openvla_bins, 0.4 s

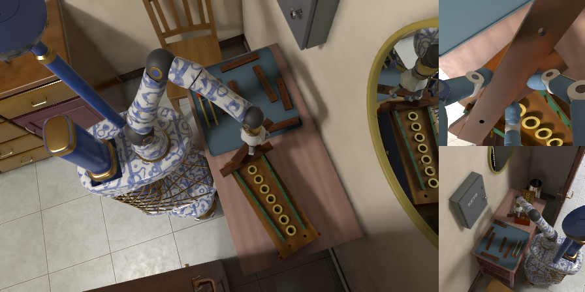R 136 -14 1257, 12 30 94, 75 60 -29, 39, tips 0 -31 147, 21 14 145, -22 14 145. Base. Camera 1400, -11 -31 -94

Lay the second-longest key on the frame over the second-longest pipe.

125 170 107 134 146 180 43 128 128 128 128 128 128 128 128 128 128 128 128
